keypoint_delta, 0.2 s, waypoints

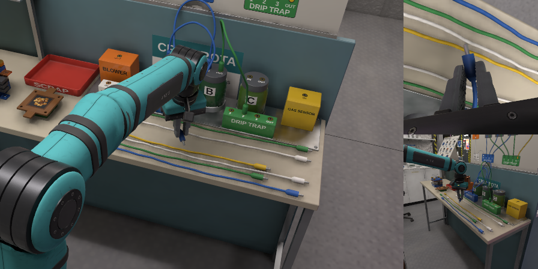R -1 783 882, -2 100 6, -93 0 -38, 14. Camera 860, 5 67 74, 100 -7 0

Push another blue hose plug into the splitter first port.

R483498490484489545508489564
